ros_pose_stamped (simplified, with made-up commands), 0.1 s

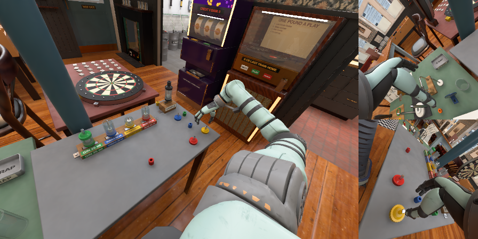R 280 -563 74, 1 1 -100, 68 74 1, 49, tips 13 8 105, 18 70 106, 3 70 105. L 516 204 284, 0 0 -100, -100 0 0, 81, tips 13 10 103, 18 -89 104, 3 -90 105. Base. Head -52 37. Camera 116 -70 515, 40 -63 -67, -78 -61 11
right_pose: {position: {x: 0.2804, y: -0.5631, z: 0.0736}, orientation: {x: 0.363, y: 0.932, z: 0.004, w: 0.002}}
right_gripper: {position: 0.0492}
right_thumb: {thumb_x: 0.0128, thumb_y: 0.0083, thumb_z: 0.1046}
right_index: {index_x: 0.0177, index_y: 0.0702, index_z: 0.1056}
right_middle: {middle_x: 0.0030, middle_y: 0.0700, middle_z: 0.1054}
left_pose: {position: {x: 0.5155, y: 0.2041, z: 0.2840}, orientation: {x: 0.708, y: -0.707, z: -0.001, w: 0.000}}
left_gripper: {position: 0.0806}
left_thumb: {thumb_x: 0.0127, thumb_y: 0.0103, thumb_z: 0.1033}
left_index: {index_x: 0.0178, index_y: -0.0890, index_z: 0.1043}
left_middle: {middle_x: 0.0034, middle_y: -0.0895, middle_z: 0.1052}
base: {forward: 0.0000, left: 0.0000, turn_left: 0.000}
head: {pan: -0.914, tilt: 0.648}

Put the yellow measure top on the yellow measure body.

right_pose: {position: {x: 0.2682, y: -0.5783, z: 0.0634}, orientation: {x: 0.360, y: 0.933, z: -0.001, w: 0.003}}
right_gripper: {position: 0.0495}
right_thumb: {thumb_x: 0.0129, thumb_y: 0.0081, thumb_z: 0.1045}
right_index: {index_x: 0.0177, index_y: 0.0699, index_z: 0.1056}
right_middle: {middle_x: 0.0030, middle_y: 0.0696, middle_z: 0.1054}
left_pose: {position: {x: 0.5156, y: 0.2043, z: 0.2839}, orientation: {x: 0.708, y: -0.707, z: -0.001, w: 0.000}}
